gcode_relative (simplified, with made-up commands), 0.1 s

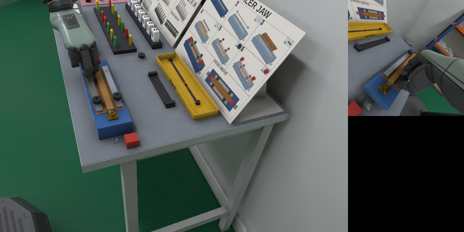R 549 36 876, 1 1 -100, 9 -100 0, 15, tips 19 39 148, 31 74 150, 8 73 149, -13 52 68. Base. Camera 375 -690 1361, 42 60 -68, 86 -51 7

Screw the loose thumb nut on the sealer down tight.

G91 G1 X0.1 Y0.1 Z0.9 A0.1 B0.0 C-1.6 S1.4
M100 (thumb) -1.2 -8.9 2.9
M100 (index) 0.4 4.8 2.0
M100 (middle) 0.1 3.9 1.8
